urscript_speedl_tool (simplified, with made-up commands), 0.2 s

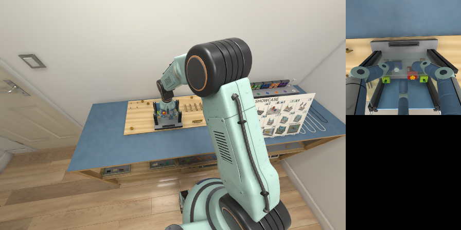R -33 614 470, 0 100 5, -91 -2 41, 38, tips 0 -28 147, 23 14 147, -23 13 146. Base. Head -7 53. Camera 764, 0 80 60, 100 0 0

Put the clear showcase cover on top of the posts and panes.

speedl(in_tool([-0.061, 0.041, -0.117, -0.05, -0.03, 0.76]), a=5)
rq_move(184)
set_thumb([0.000, 0.000, 0.000])
set_index([0.000, 0.000, 0.000])
set_middle([0.000, 0.000, 0.000])
set_base([0.000, 0.000, 0.00])
set_head([0.00, 0.00])
